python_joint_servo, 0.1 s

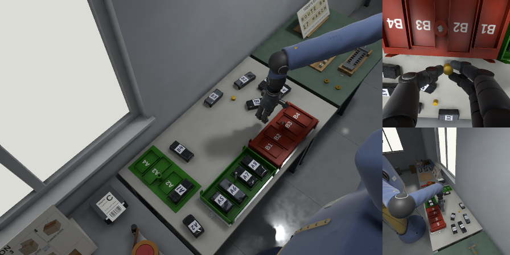R joints 104 56 -121 118 -69 -3 53, 637 -360 112, 1 0 -100, -11 99 0, 10, tips 0 -16 176, 15 17 177, -15 16 177. Torso joints 761. Base. Camera 153 425 1402, 44 -31 -84, -64 -76 -6
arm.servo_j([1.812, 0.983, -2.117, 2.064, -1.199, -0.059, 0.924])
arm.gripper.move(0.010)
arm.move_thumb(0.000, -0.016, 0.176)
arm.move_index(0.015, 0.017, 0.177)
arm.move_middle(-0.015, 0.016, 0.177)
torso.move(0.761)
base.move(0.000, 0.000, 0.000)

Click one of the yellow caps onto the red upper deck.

arm.servo_j([1.857, 1.045, -2.104, 2.146, -1.255, -0.043, 0.946])
arm.gripper.move(0.000)
arm.move_thumb(0.000, 0.002, 0.167)
arm.move_index(0.015, 0.004, 0.172)
arm.move_middle(-0.015, 0.001, 0.171)
